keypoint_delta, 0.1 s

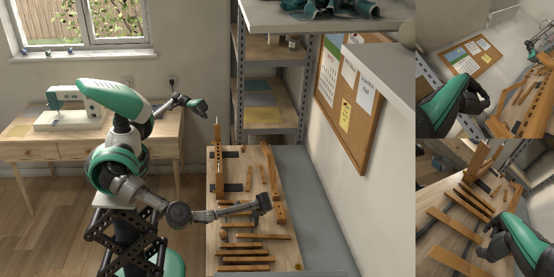R 173 1124 1145, 0 100 0, 1 0 100, 22, tips 15 21 124, 15 73 126, 6 43 74, -10 40 66, -21 40 59. L -41 948 1783, 64 66 -40, -47 75 47, 0, tips 15 -42 124, 17 -53 125, 6 -44 68, -10 -41 61, -21 -40 55. Base. Camera 1185, -2 52 85, 100 3 0

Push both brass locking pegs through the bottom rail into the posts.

R500500500500500500500500500t500500500i500500500m500500500r500500500l500500500 L454514518508491493508482488t501496499i500504499m500500500r500500500l500500500 B500500500
